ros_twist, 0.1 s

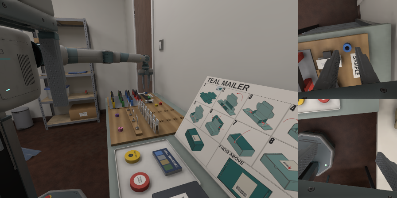R 457 -392 277, 0 0 -100, 0 -100 0, 128. L 654 715 75, 0 0 -100, 97 24 0, 34. Base. Camera 612 -589 352, 5 96 -29, 100 -6 -3

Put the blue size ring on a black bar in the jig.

right_twist: {linear: {x: 0.000, y: 0.000, z: 0.000}, angular: {x: 0.00, y: 0.00, z: 0.00}}
right_gripper: {position: 0.128}
left_twist: {linear: {x: -0.001, y: -0.002, z: -0.057}, angular: {x: 0.00, y: 0.00, z: 0.00}}
left_gripper: {position: 0.034}
cmd_vel: {linear: {x: 0.000, y: 0.000}, angular: {z: 0.00}}
